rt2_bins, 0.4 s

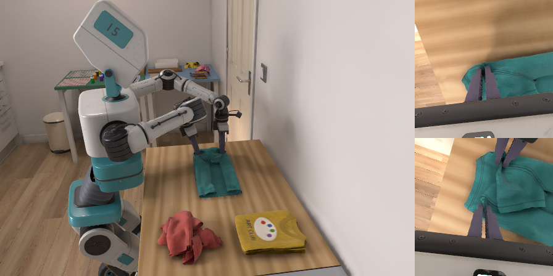R 434 158 19, 27 5 -96, -1 -100 -6, 7. L 558 130 16, 1 0 -100, -20 -98 0, 8. Base. Camera 21 -1259 795, 28 86 -43, 95 -32 -2

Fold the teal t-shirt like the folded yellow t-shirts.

0 128 126 128 128 128 128 240 128 126 128 127 129 128 239 128 128 128
